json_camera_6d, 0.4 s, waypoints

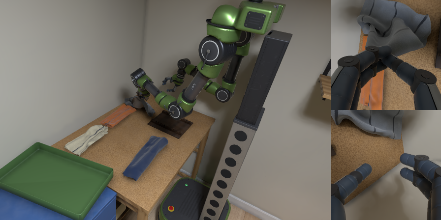R 9 -176 1668, -69 36 63, -46 -89 1, 40, tips 0 -29 146, 12 28 146, -12 28 146. L -161 -91 1518, -23 27 93, 71 71 -3, 0, tips 0 2 144, 12 0 145, -12 -2 147. Base. Camera 939, 13 -84 -52
{"right": {"position": [0.009, -0.176, 1.668], "rotation": [-0.567, 0.281, -0.774, -0.457, -0.890, 0.011], "gripper": 0.040, "thumb": [0.000, -0.029, 0.146], "index": [0.012, 0.028, 0.146], "middle": [-0.012, 0.028, 0.146]}, "left": {"position": [-0.161, -0.091, 1.518], "rotation": [0.669, -0.653, 0.354, 0.707, 0.707, -0.031], "gripper": 0.000, "thumb": [0.000, 0.002, 0.144], "index": [0.012, 0.000, 0.145], "middle": [-0.012, -0.002, 0.147]}, "base": [0.000, 0.000, 0.000]}

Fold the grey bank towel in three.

{"right": {"position": [0.025, -0.162, 1.676], "rotation": [-0.661, 0.030, -0.749, -0.281, -0.937, 0.210], "gripper": 0.040, "thumb": [0.000, -0.029, 0.146], "index": [0.012, 0.028, 0.146], "middle": [-0.012, 0.028, 0.146]}, "left": {"position": [-0.138, -0.131, 1.525], "rotation": [0.704, -0.637, 0.316, 0.677, 0.736, -0.024], "gripper": 0.000, "thumb": [0.000, -0.018, 0.132], "index": [0.012, 0.016, 0.136], "middle": [-0.012, 0.016, 0.136]}, "base": [0.000, 0.000, 0.000]}
